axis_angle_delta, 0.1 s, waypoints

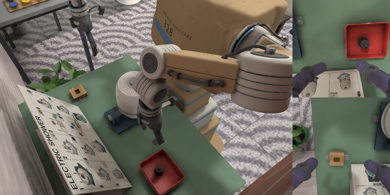R 368 -208 246, 0 1 -100, 1 100 1, 70, tips 0 -43 146, 0 43 147. L 370 203 185, 0 -1 -100, 1 100 -1, 44, tips 0 31 146, 0 -30 146. Base. Camera 565 477 831, -33 -49 -80, -83 56 0

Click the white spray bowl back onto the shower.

right position: 0.1 -0.1 0.1; rotation: -0.99 -0.13 -0.05 0.7; gripper: 6.9; thumb: 0.0 0.0 0.0; index: 0.0 0.0 0.0
left position: 0.0 0.1 0.0; rotation: 0.72 0.69 -0.10 0.5; gripper: 4.5; thumb: 0.0 0.1 0.0; index: 0.0 -0.1 0.0
base: 0.0 0.0 0.0
